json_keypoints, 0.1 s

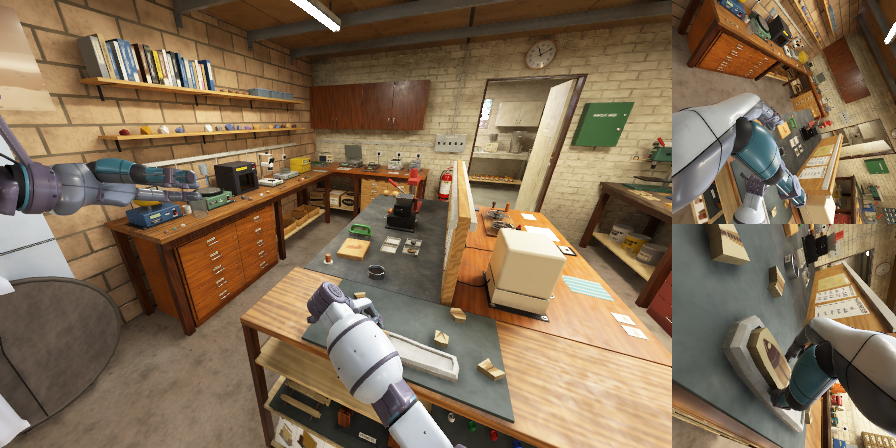R 735 -51 53, -18 -62 -77, 95 -30 1, 36, tips 21 19 153, 21 96 155, 9 55 79. L 532 336 591, 56 -82 -14, -75 -57 35, 119, tips 21 14 152, 30 -130 154, 6 -130 154. Camera 127 11 700, 91 11 -39, 12 -99 0
{"right": {"points": [756.5, 23.1, 144.9, 708.0, -42.4, 52.6, 761.0, -59.1, 53.4], "thumb": [20.6, 19.3, 153.2], "index": [21.2, 95.8, 154.9], "middle": [8.5, 54.6, 79.4]}, "left": {"points": [465.4, 434.2, 608.5, 480.2, 296.5, 615.9, 583.9, 375.2, 567.1], "thumb": [21.4, 13.5, 151.9], "index": [29.9, -129.6, 153.6], "middle": [5.8, -130.1, 154.5]}}

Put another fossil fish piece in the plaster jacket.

{"right": {"points": [757.7, 23.0, 155.0, 707.5, -41.8, 62.6, 763.7, -59.6, 63.3], "thumb": [20.6, 16.2, 153.2], "index": [21.2, 98.8, 154.9], "middle": [8.5, 54.7, 79.7]}, "left": {"points": [465.7, 434.1, 608.8, 480.3, 296.4, 616.2, 584.1, 374.9, 567.4]}}
